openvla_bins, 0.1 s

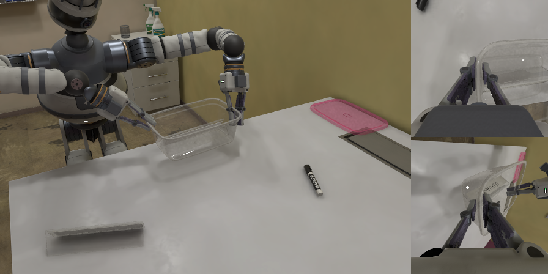R -175 -42 1024, 75 45 48, 58 -80 -16, 13. L 94 -53 1074, 3 100 8, -89 7 -45, 11. Camera 625, 0 -86 -51

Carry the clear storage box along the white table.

119 136 128 128 128 128 0 119 136 128 128 128 128 14
